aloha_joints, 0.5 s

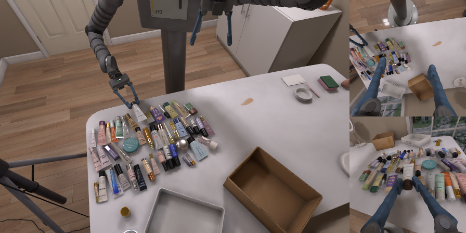R joints -7 45 -26 123 -140 33 -23, 454 -120 87, 61 67 -42, 74 -68 0, 27. L joints 109 55 -76 128 -112 133 -142, 354 218 413, 0 0 -100, -16 99 0, 124. Camera 1012 218 818, -57 -13 -81, -20 98 -2
[1.900, 0.954, -1.331, 2.226, -1.953, 2.328, -2.474, 1.00, -0.116, 0.782, -0.458, 2.152, -2.437, 0.574, -0.405, 0.22]

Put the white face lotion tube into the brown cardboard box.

[1.900, 0.954, -1.332, 2.226, -1.953, 2.328, -2.475, 1.00, -0.080, 0.768, -0.465, 2.142, -2.469, 0.605, -0.410, 0.00]
